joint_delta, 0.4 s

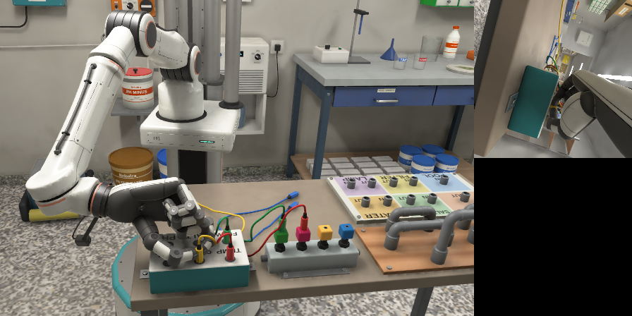R joints 7 61 66 -70 -107 11, 774 190 72, 58 75 -32, -77 63 8, 0, tips 21 54 154, 26 80 157, 9 64 89, -14 61 79, -31 60 72. Torso joints 526. Base. Camera 1348 289 547, -90 -7 -43, -9 100 3

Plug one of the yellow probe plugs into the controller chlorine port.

R500490512501502487500t505517491i504482489m500500500r499500499l500500499 B500500500
